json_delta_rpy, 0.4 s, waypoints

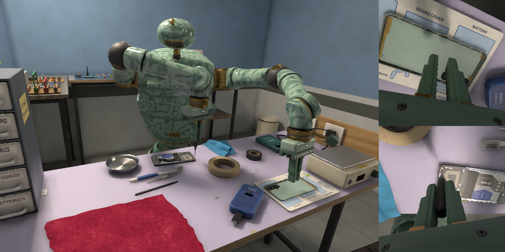R 513 69 96, 1 -1 -100, 58 -81 1, 11. L 711 349 54, 12 2 -99, 53 -85 4, 12. Base. Camera 1282 -34 419, -94 9 -34, 8 100 5

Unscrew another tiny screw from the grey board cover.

{"right": {"position": {"x": 0.7, "y": 0.7, "z": 3.4}, "rotation": {"roll": 0.8, "pitch": -0.4, "yaw": -45.6}, "grip": 0.00}, "left": {"position": {"x": -0.6, "y": -0.2, "z": -0.5}}, "base": {"forward": 0.0, "left": -0.2, "turn_left": 0.0}}
